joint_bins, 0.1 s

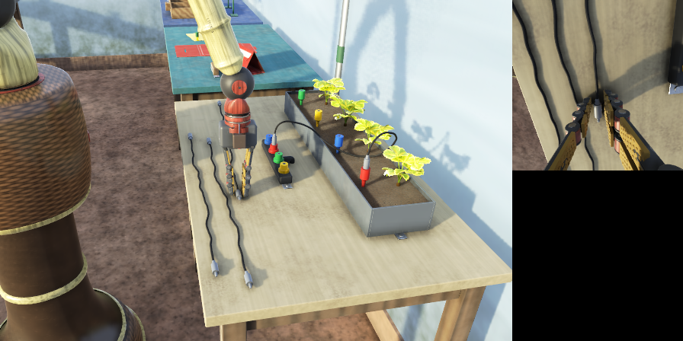R joints 36 48 18 92 -14 21 91, 488 -366 22, -4 -8 -100, 91 -42 -1, 21. Torso joints 361. Base. Camera -36 -1260 670, 47 73 -50, 84 -54 2

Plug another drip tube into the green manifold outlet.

128 128 128 128 128 128 128 0 128 128 128 128
